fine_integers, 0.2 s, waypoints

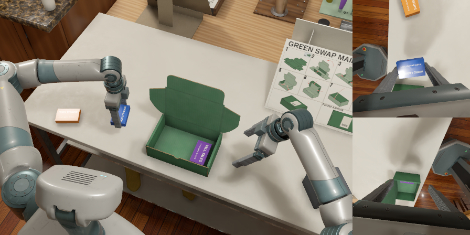R 605 -140 182, -8 49 -87, -99 -15 0, 121. L 547 338 106, 0 1 -100, 92 39 1, 87. Base. Camera -70 -306 1299, 49 31 -82, 52 -85 -1
60532,-14048,18233,-20820,17989,5567,12066,54681,33848,10584,-17337,-26193,-136,8748,0,0,0

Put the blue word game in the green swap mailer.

60619,-14097,18191,-20811,17991,5572,12066,55657,26251,10602,-20051,-24161,-22,8257,5,0,2
